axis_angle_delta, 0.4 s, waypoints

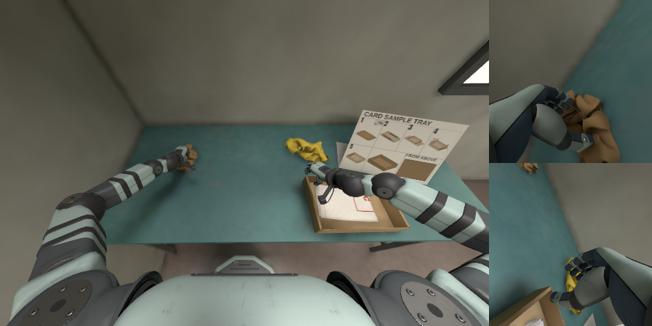R 461 -273 966, 19 -6 -98, 90 42 14, 40, tips 13 13 105, 18 66 105, 3 66 105, -11 66 102. L 641 299 858, 25 6 -97, -97 0 -25, 57, tips 12 -4 104, 17 -74 105, 4 -74 105, -11 -75 102. Base. Head 0 55. Camera 127 -1 1548, 57 0 -82, 0 -100 0

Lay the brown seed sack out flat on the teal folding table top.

right position: 0.0 0.0 0.0; rotation: 0.25 -0.97 -0.06 0.1; gripper: 4.1; thumb: 0.0 -0.1 0.0; index: 0.0 0.0 0.0; middle: 0.0 0.1 0.0; ring: 0.0 0.0 0.0
left position: 0.1 0.1 -3.6; rotation: -0.24 -0.55 0.80 0.6; thumb: 0.0 -0.1 0.0; index: 0.0 0.1 0.0; middle: 0.0 0.1 0.0; ring: 0.0 0.0 0.0
base: 0.0 0.0 0.0
